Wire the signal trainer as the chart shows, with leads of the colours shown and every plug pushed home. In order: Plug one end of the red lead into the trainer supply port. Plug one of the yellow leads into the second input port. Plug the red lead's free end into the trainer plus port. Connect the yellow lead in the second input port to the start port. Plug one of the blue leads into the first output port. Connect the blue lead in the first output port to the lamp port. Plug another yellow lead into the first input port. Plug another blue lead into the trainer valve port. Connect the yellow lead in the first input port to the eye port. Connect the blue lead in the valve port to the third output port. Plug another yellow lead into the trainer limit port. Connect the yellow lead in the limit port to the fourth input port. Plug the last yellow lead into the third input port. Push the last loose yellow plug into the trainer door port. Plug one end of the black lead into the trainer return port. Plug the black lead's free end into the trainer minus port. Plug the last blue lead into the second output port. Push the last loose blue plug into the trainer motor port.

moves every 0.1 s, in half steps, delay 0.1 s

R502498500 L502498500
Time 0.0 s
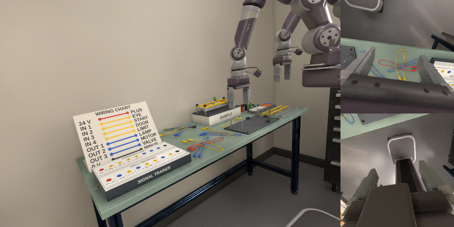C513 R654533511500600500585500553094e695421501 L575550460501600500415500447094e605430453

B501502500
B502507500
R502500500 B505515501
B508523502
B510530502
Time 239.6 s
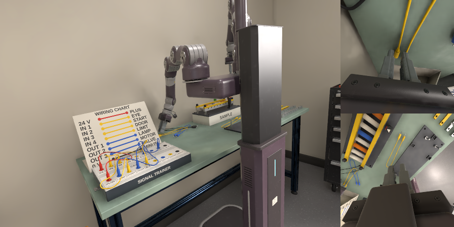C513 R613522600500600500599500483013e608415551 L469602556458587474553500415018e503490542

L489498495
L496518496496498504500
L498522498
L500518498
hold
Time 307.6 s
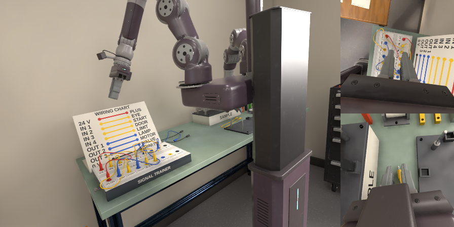C513 R623593599550571549569500428020e595489541 L439522434465590476443500582018e496414428

L502498496500498500500
hold
R500506498
R500520498498500502500 L500500498
R498536496
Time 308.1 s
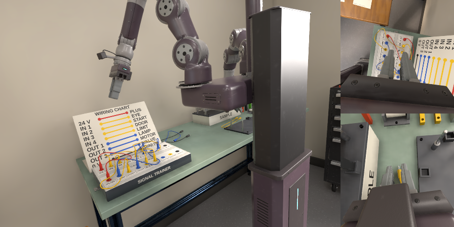C513 R623594599550572549569500428020e595490542 L439521433465591475442500582018e496414428

R497550494496500504500
R500546496
R500532496
R500516498
hold
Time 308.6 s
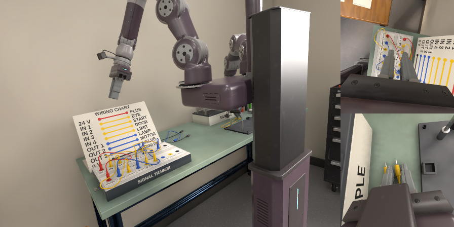C513 R623605598549574547569500428020e595499542 L439522434465591475442500582018e496414428

hold
hold
R500502498
R500506498
R500506498
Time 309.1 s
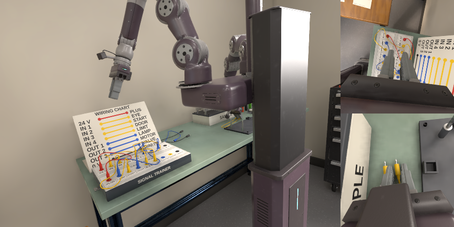C513 R623607598549574547569500428020e595501542 L439522434465591475442500582018e496414428

R500502498500500500480
R500500498
hold
hold
R500496498
R500484498
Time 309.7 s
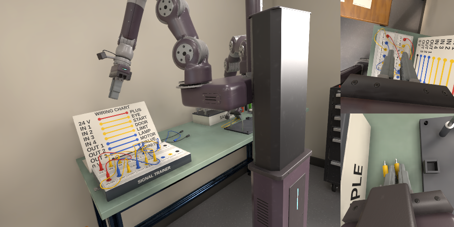C513 R623607598549574547569500428010e595501542 L439522434465590475442500582018e496414428

R500468498
R498442498498498500500
R496422496498494498500
R485414489495488494500
R474416480491478489500
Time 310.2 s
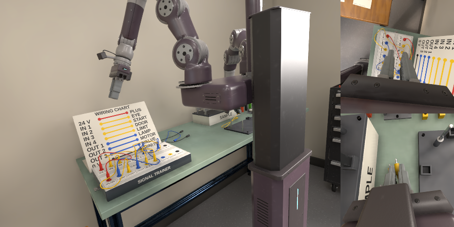C513 R622594598547574548572499431010e595490541 L439522434465590475442500582018e496414428

R461414471489468485500
R450412462486460483500e475404474 Le500500502
R444412457484454479500
R439414453484450475500
R435422450483446473500
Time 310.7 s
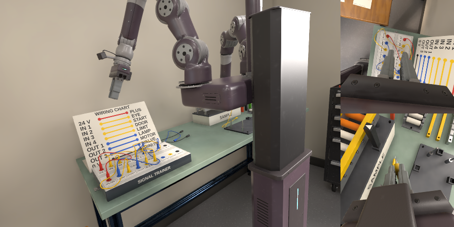C513 R607568588539573556591478466010e588461531 L439522434465590475442500582018e496414428

R431432448483444471500
R427448447483442471500
R425460445485438469500
R422476443487436467500
R422486443489438467500
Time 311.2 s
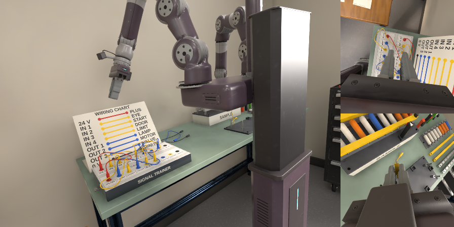C513 R588555573525572564584451522010e579446519 L439522434465590475442500582018e495414429

R425494445491440469500
R427498445491440469500e460490476
R425500445493438469500e456494478 Le498496502
R422500443495438466500
R420500439497436466500
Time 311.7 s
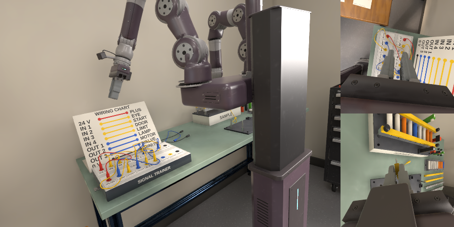C513 R568555558509572569541434563010e567444511 L439522434465590475442500582018e495413429

R420498439499436466500
R420500439501436466500e460500454
R420500437501436466500e465500449
R420500437503436466500e463500451
R420500437505436465500e460500454
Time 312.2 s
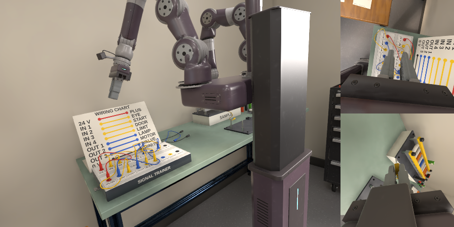C513 R546555542491571569478431569011e556444498 L439522433465590475442500582018e495414429

R420500439507436465500e458500458 Le500498500
R420498439509436467500
R424498441511438469500
R428498440511440471500
R430500440511440471500
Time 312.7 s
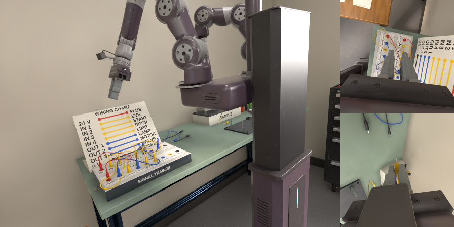C513 R526555526474571565427441535011e546444486 L439522433465591475442500582018e495413429

R430500442514442473500
R446500455512456479500
R465498471507470487500
R485498485503484494500
R498498496
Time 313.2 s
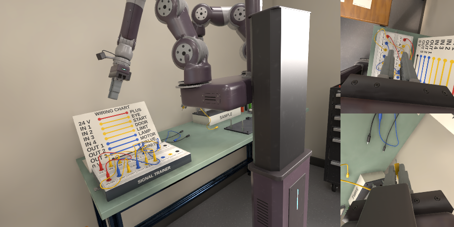C513 R513555516464571560411453501011e543444480 L439522433465591475442500582018e495413429

R502498500
hold
hold
hold
R504500502
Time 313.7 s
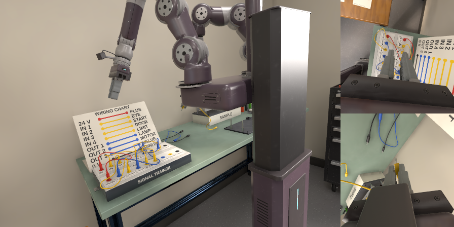C513 R513555516463571560411454501011e543444480 L439522433465591475442500582018e495413429

hold
hold
R504498500
hold
hold
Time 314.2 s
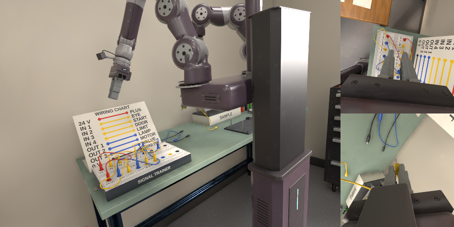C513 R514555516463571560411453501011e543445480 L439522433465591475442500582018e495413429

hold
B497506500
B491517500
B485530500
B480540500
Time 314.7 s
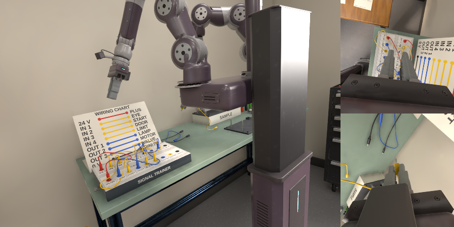C513 R512555513463571559412453501011e541445477 L437521430465590475442500582018e494413425

B475547500
B472552501
B472555501
B473554500
B475549500
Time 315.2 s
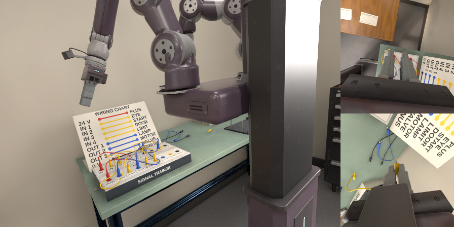C513 R497555484463571560411453501011e528445451 L422522401465591475442500581018e480413400

B478542500
B483533500
B489522500
B495510500
hold
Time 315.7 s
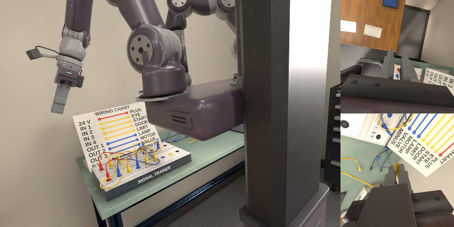C513 R487554466463571560411454501011e517445431 L413522382466591476442500581018e470413379

hold
hold
hold
hold
hold
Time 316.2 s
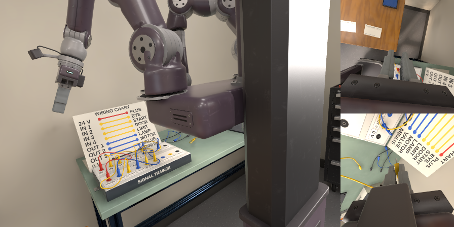C513 R488555467463571560411454501011e517445430 L413522383466591475442500581018e469413379

hold
hold
hold
hold
R491500489504492496500
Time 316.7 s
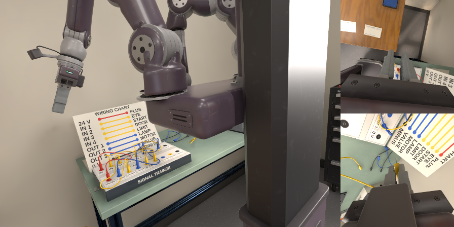C513 R488555467463571560411453501011e517445430 L413522384465591475442500582018e469413379

R478502478505482491500
R460506462511468487500
R445510449514456483500
R436514442518448478500
R432518440520444476500
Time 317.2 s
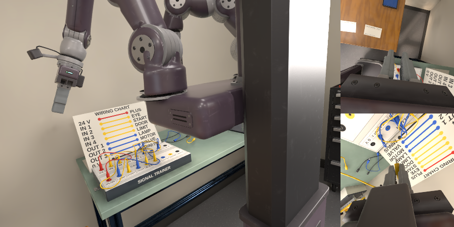C513 R477557458456571556410466473011e513447425 L413522383465591475442500581018e469413379

R430520438522440476500
R428520438524440478500
R432522444522444482500
R442528455519452484500
R455536474513468491500
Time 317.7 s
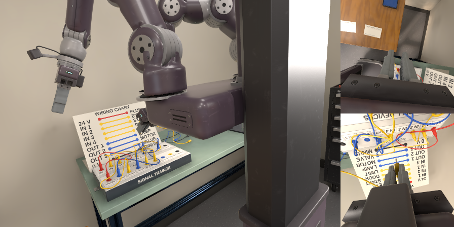C513 R457564441444571543436496423011e505456417 L413522383465591475442500581018e470413379

R467540491508482495500
R480534502
R492524505500496500500
R500512502
hold
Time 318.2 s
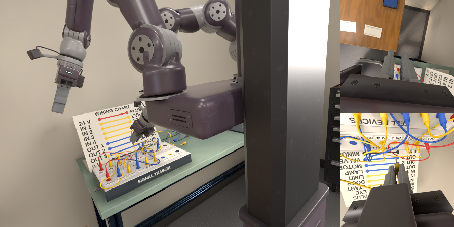C513 R452573441442571540443500418011e501464418 L413522384465591475442500582018e470413379

R502498500
hold
hold
hold
hold
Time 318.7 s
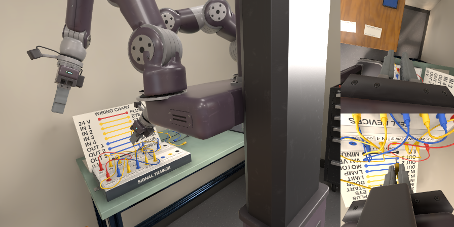C513 R451573441442571540443500418011e501464418 L413522383465591475442500581018e469413379

hold
hold
hold
hold
hold
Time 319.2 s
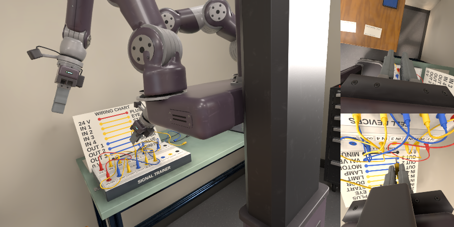C513 R451573441442571540443500418011e501464418 L413522383465591475442500581018e469413379

hold
hold
hold
hold
R491506511
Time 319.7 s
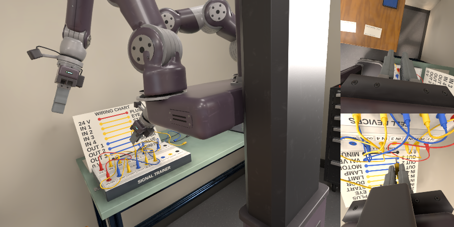C513 R451573441442571540443500418011e501464418 L413522383465591475442500581018e469413379

R476516522502500502500
R463524532504500504500
R455530536505500506500
R465534529
R481534516
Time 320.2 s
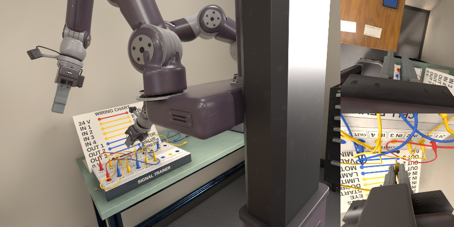C513 R442579448441568542443501418011e498472422 L413522384465591475442500582018e470413379

R495534507
R500534502
R502530500
R504524500
R504512500
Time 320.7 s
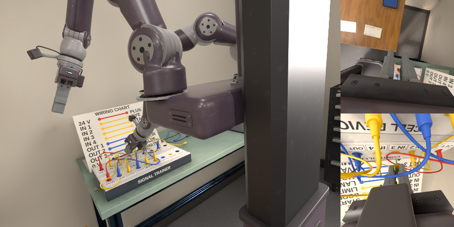C513 R441589449440568542443500418011e496483424 L413522383465591475442500582018e470413379

hold
R504498498
hold
hold
R502498500
hold
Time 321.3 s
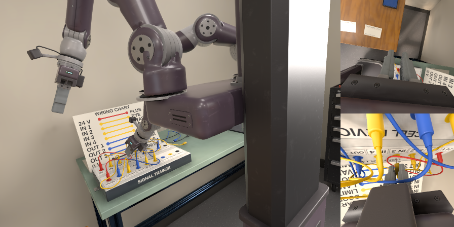C513 R441590449440568542443500418011e496484424 L413522383465591475442500581018e470413379

hold
hold
R502498500
R500502500
R498506500
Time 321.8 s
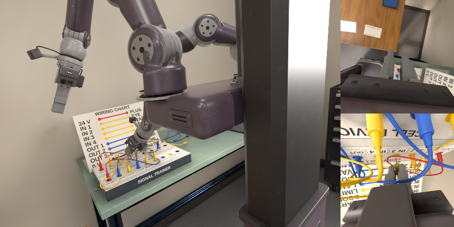C513 R440590449440568542443500418011e496484424 L413522383465591475442500581018e470413379

R500508500
R502508500
R502508500
R504508500
R504510500
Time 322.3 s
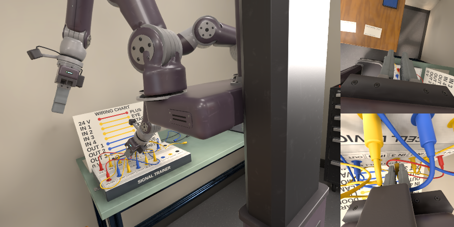C513 R440592449440568542443500418011e496486424 L413522383465591475442500581018e470413379

R504514500
R504516500500500500500
R504514500
R506518499
R506520499
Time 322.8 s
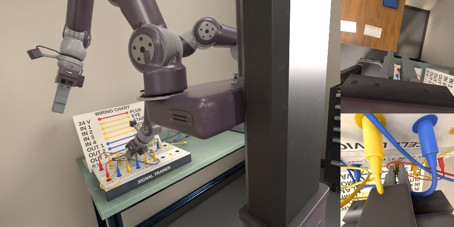C513 R440594449439567543443500418011e496489424 L413522383465591475442500581018e469413379

R506522499
hold
R506510499
R506508499
R506506499
hold
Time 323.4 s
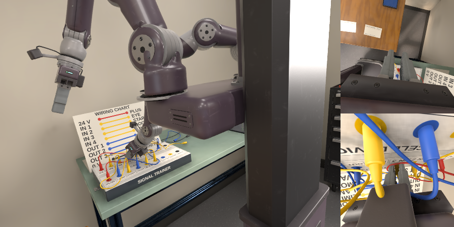C513 R440595449439567543443500418011e496490424 L413522383465591475442500582018e469413379

hold
R502498500500500500500
hold
hold
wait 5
R504498500500500500510
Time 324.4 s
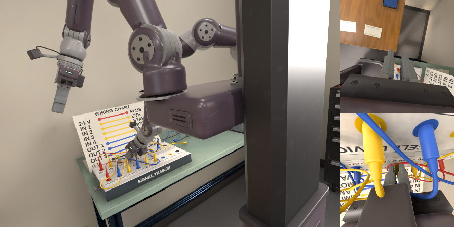C513 R440595449440568542443500418011e495489424 L413522383465591475442500581018e470413379

R504498500500500500507
hold
hold
R504498498
R510492495
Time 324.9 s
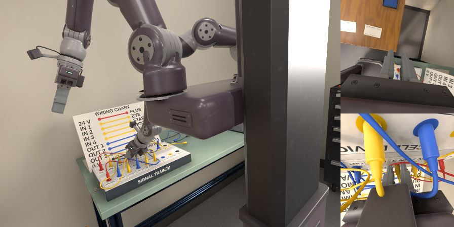C513 R440595449440568542443500418018e496489424 L413522383465591475442500581018e470413379

R517482490
R523464484
R528444481500500500503
R531424483500502500500
R531412487496510504500
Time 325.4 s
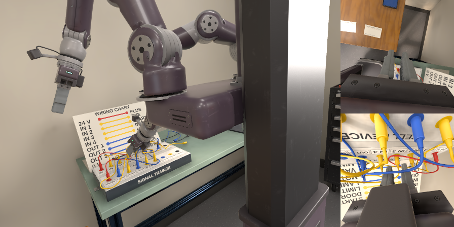C513 R445586446440568542443500418021e497481422 L413522383466591475442500581018e470413379

R532414503489524509500
R534422517483540514500
R535432529478552520500
R535440535474560525500
R536448539474560525500
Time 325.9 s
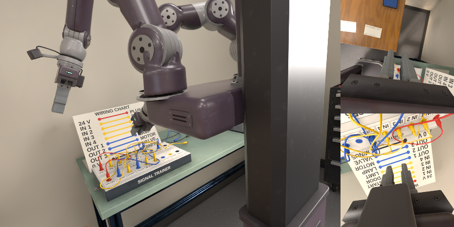C513 R454565449446567551421481441021e503460420 L413522383466591475442500581018e469413379

R536456537476560524500
R536466537476562526500
R538474537479562528500
R538482537479564530500
R538488537479564532500
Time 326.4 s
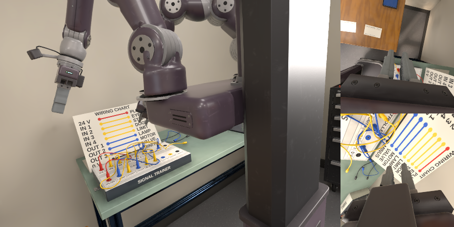C513 R463555458462569562412453498021e509451422 L413522383466591475442500581018e469413379

R538494537481564532500
R538498537483564532500
R537498535485562532500
R535498533487558531500
R537500531489560531500
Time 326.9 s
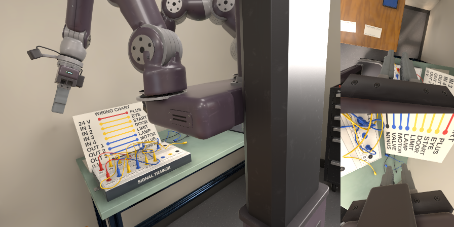C513 R473555469481571568449433555021e511449427 L413522384466591475442500581018e469413379

R539500532489562533500
R537500533491562535500
R539500532491562535500
R537498531493560533500
R535498531495560531500e500498524
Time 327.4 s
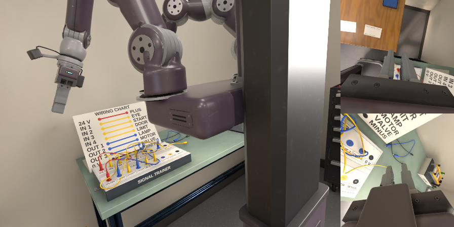C513 R481555477496573568504432573021e512450431 L413522384466591475442500582018e469413379

R537500531497562532500e500500524
R537500531497562534500e506500526
R537498531499562534500e511500527
R539498531501564534500e509500527
R539502531501564532500
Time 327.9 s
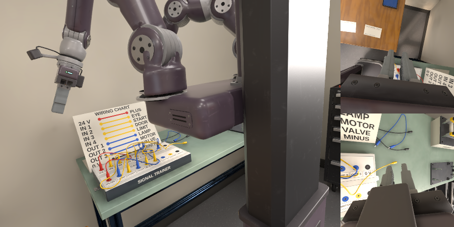C513 R490555485513576564564445554021e514449438 L413522384466591475442500582018e469413379

R537508531501564532500
R535512529503562530500
R535518527505560530500
R535530527507562529500
R535544529509564529500
